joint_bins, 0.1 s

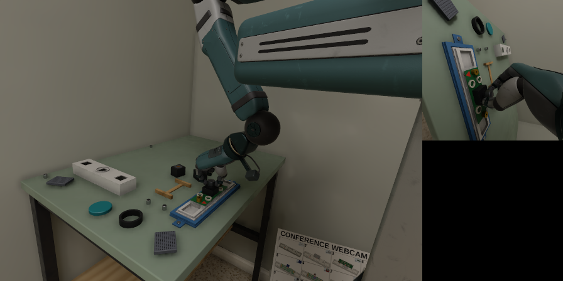R joints -14 79 139 -84 -42, 348 63 859, 36 -33 -88, 68 73 1, 10, tips 15 28 125, 16 62 125, 7 44 74. Torso joints 837. Base. Camera -107 387 1133, 79 -55 -26, -55 -83 8

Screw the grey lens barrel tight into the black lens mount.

134 121 128 143 166 0 128 128 128 128 128 128 128 128 128 128 128 128 128
